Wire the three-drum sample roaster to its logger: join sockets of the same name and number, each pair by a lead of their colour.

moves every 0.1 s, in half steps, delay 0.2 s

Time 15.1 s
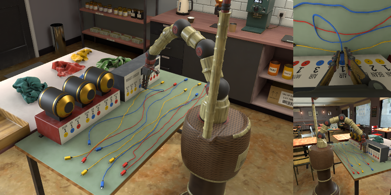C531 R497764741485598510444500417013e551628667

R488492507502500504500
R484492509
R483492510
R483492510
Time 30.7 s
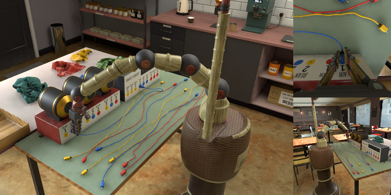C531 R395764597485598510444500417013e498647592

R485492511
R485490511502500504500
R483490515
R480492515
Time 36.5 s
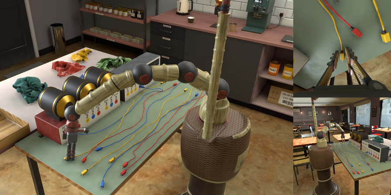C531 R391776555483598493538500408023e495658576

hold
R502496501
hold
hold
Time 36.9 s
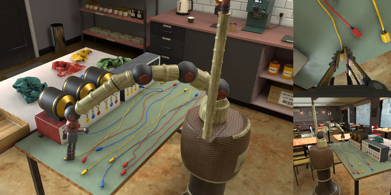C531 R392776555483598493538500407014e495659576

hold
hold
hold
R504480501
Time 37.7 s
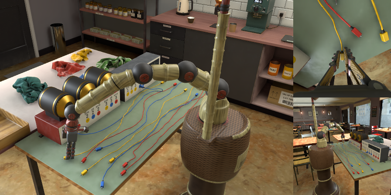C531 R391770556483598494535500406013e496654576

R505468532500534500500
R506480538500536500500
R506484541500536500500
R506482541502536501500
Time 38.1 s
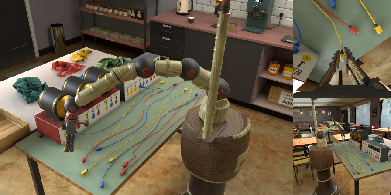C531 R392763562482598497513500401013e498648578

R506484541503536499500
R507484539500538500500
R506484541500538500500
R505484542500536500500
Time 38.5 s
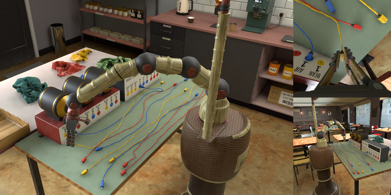C531 R393760570482598502486500401013e499646581

R505488542503536499500
R499498540502536501500
R495510540500534500500
R489520534500530500500
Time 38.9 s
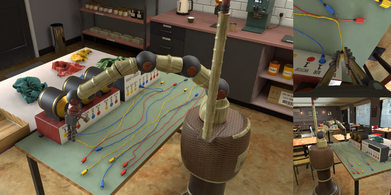C531 R393758578483598507463500407013e499645584

R489520524500524500500
R493516514502514501500
R497506508502506501500
R501500503
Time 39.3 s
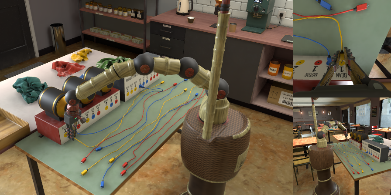C531 R390764584485598510445500416013e496651585

hold
R504496501499500502500
hold
R504496501
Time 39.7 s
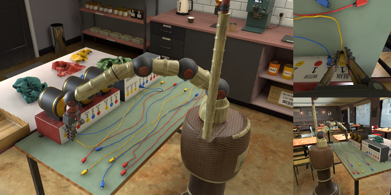C531 R390764584485598511444501417013e496652585

hold
R501496503
R497496505
R494496508
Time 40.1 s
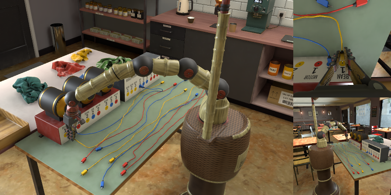C531 R389764585485598510444500417013e496652586

R493494510
R492494509502500501500
R493492507502500504500
R490492508
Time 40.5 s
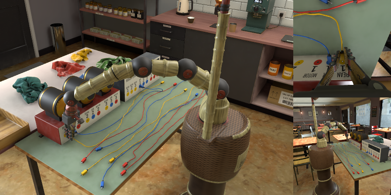C531 R388764586485598510445500417013e495654586

R489490509502500504500
R485490511
R484490513
R483490515503500507500
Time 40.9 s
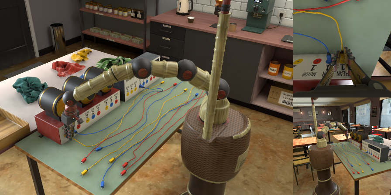C531 R386764587485598511444501417013e494656587

R479490517
R476488517
R475488519
R479488517
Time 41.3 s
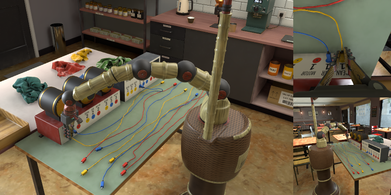C531 R385764588485598511445501417013e493658587

R479488517503500509500
hold
hold
R490492508501502506511
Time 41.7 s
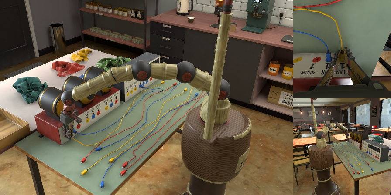C531 R385764588485598510445501417013e492659588

R499494502499502502500
R502496501
hold
hold
hold
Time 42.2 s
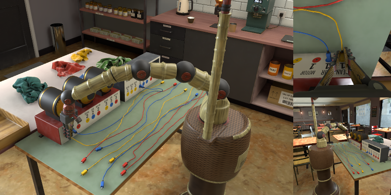C531 R384765589486598510444500417020e493658588

hold
hold
hold
hold
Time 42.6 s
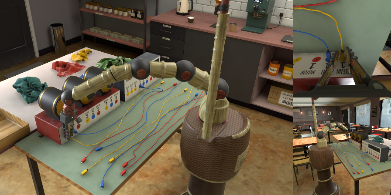C531 R385764588485598510444500417024e493656587

R504496501
R506492499
R513480495
R523468491
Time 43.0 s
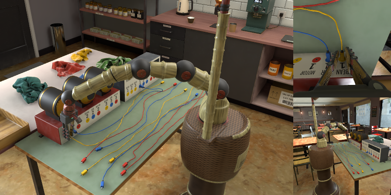C531 R385764588485598510444500417024e493656587

R536454498500506500500
R548450511500512500500
R559464541500518500500
R567484568501520498500
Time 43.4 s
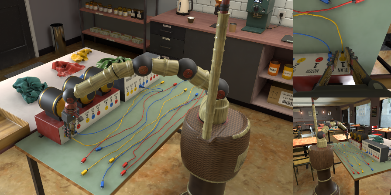C531 R390758587485598511442500419024e498646587

R569496586499522497500
R570498592500522500500
R572498593500522500500
R574498590501522498500
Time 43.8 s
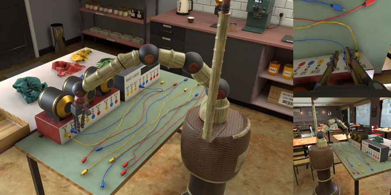C531 R405756603487598513429499429024e506634595

R572498590501524498500
R570500592501524498500
R570500592501522498500
R570500592501522498500
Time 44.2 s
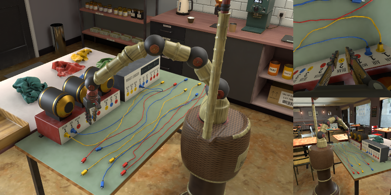C531 R418756620489598514420499441024e513627603

R570498592500522500500
R570498592500522500500
R570498592501522498500
R568500592501522498500
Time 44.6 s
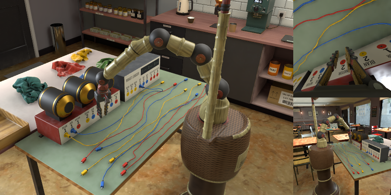C531 R433757639491598516411499454024e520622612

R568500592501522498500
R569500593501522498500
R569500593503522499500
R569500593502522501500
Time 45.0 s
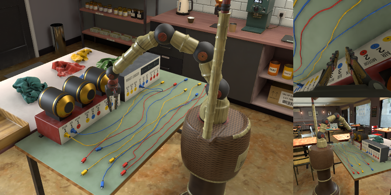C531 R449758661495598517404500471024e526619622

R569500593500522500500
R567498594501524498500
R567500594501524498500
R567500594501522498500
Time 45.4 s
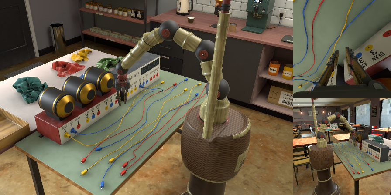C531 R461758678497598517401499484024e532618631

R567500594501522498500
R567500594503522499500
R565500596502522501500
R565500596502522501500
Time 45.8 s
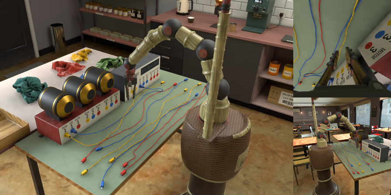C531 R475759697500598517400500501024e537619641

R565500596501522498500
R564500594501522498500
R563500596503522499500
R564500594503522499500
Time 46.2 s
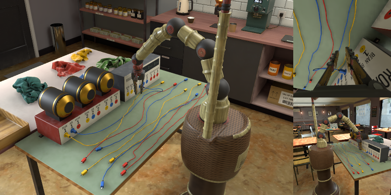C531 R489760717503598517401500517024e542622652

R565500593501522498500
R564500594500522500500
R563502596502522501500
R561500595503522499500
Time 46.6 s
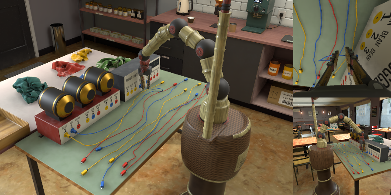C531 R504761740506599516406500535024e547627663

R562498593503522499500
R560500592501522498500
R559502594501522498500
R559506591503522499500
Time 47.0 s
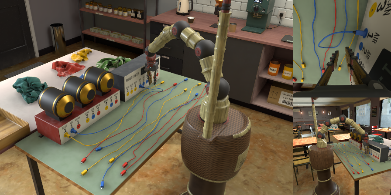C531 R517761760509598515413500549024e553634674

R554512583503522499500
R548520572503522499500
R534526550503518499500
R520526528503514499500
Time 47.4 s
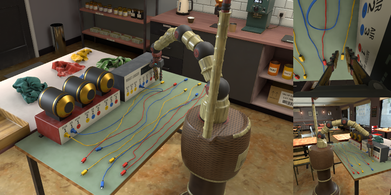C531 R529765778511598513422501563024e557645685

R509518508503508499500
R503508499
R501502496
hold
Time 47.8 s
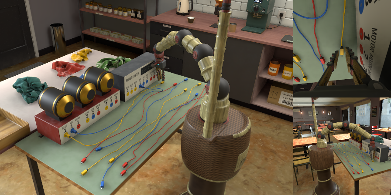C531 R531769783512598513427500568024e558650688

hold
hold
hold
hold
R497494493
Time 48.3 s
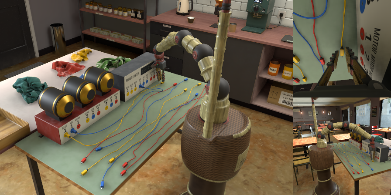C531 R531770782513598513427500568024e558651688

hold
hold
hold
R502506494502504504500
R500516493504506505500
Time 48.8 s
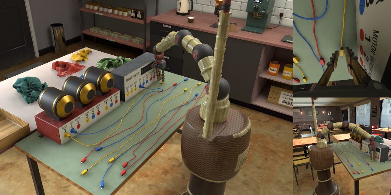C531 R531770782513598513427500568024e558650688

R500522493504506505500
R499522494505504503500
R501518496503504502500
R499510497
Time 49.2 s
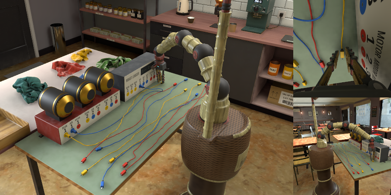C531 R531775781510598516429496571024e558651688

R501500498
hold
hold
hold
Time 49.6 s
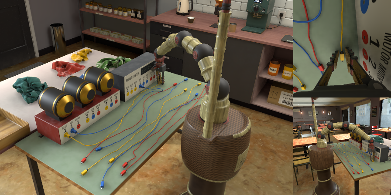C531 R531776781509598516430495571024e558652688

R501500498500500500476
hold
R502498497
hold
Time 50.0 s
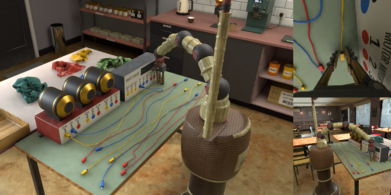C531 R530776781509598516430495571024e558652688

hold
hold
hold
R501498496
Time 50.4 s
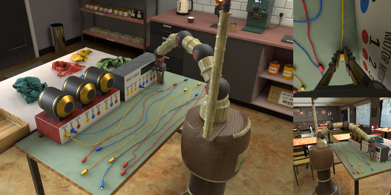C531 R531776782509598516430495571014e558652688

hold
hold
hold
hold
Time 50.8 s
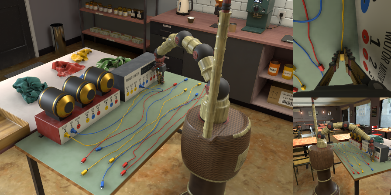C531 R531776782509598516430495571013e558652688

R501474496
R499446494500496500500
R494416491500488500500
R489412478500478500500
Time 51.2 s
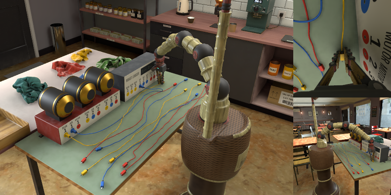C531 R530772781509598516429495571013e558649687

R478434461500470500500
R468466444498464499500
R460488434498462499500
R457492435498460499500
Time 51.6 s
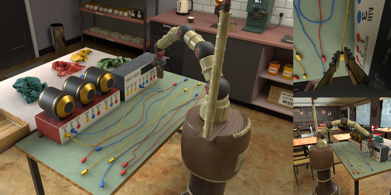C531 R527759776506598518419495558013e559637680

R459492433498460499500
R460494431498460499500
R460492431500462500500
R460494431498462499500
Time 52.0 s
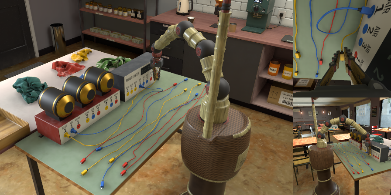C531 R518759763502598519405496532013e556630672

R459492433498462499500
R459494433498460499500
R460494431500460500500
R460492431500460500500
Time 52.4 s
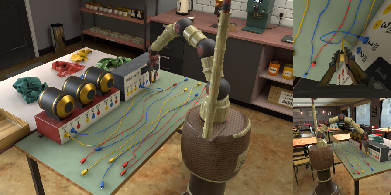C531 R509758749498598518400497505013e553625665

R460492431498462499500
R460492431498462499500
R459492433500460500500
R460494431500460500500
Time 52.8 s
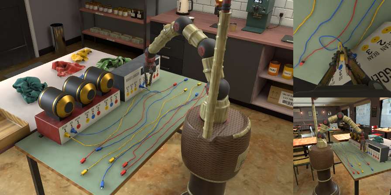C531 R501757735494598518403498476013e551620658

R460494431498462499500
R460494431498462499500
R457494435499460502500
R459500436499460502500
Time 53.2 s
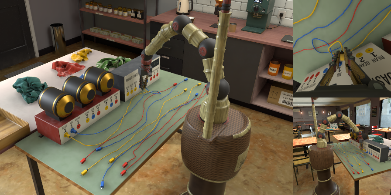C531 R490756719490598515415500447013e548617651

R459510443500462500500
R457520456500462500500
R462528474500466500500
R472530488500474500500
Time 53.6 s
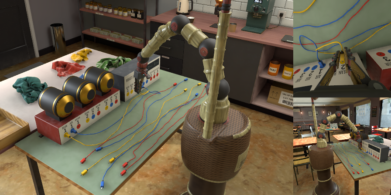C531 R482758709487598513431500427013e544618647

R485522497499484502500
R494512501
R501502503
hold
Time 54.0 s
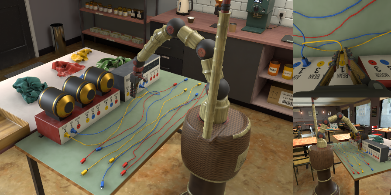C531 R476764707485598510444500417013e540622649

hold
hold
hold
hold
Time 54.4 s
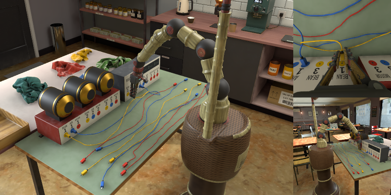C531 R476765707485598510444500417013e540622649

R503498502
R505498503
hold
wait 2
R498496499
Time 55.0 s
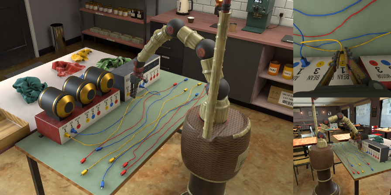C531 R477765707485598510444500417013e540622649

R496496502
R493496503
R494496505502500501500
R491496506
R491496506501500503500
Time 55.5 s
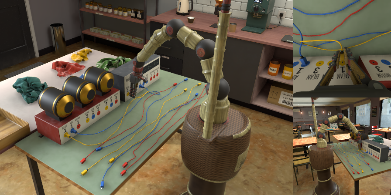C531 R475765708485598510444500417013e540623650

R490494508502500504500
R490492508
R488492511
R484490513504500505500
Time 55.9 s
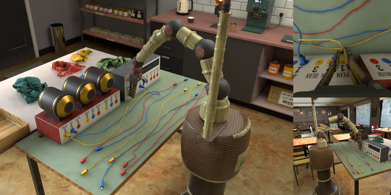C531 R474765709484598510444500417013e539624650

R481490514
R481490514
R477490516
R475490519504500508500
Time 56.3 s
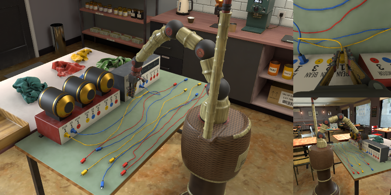C531 R473765709485598510444500417013e538625651

hold
hold
hold
hold
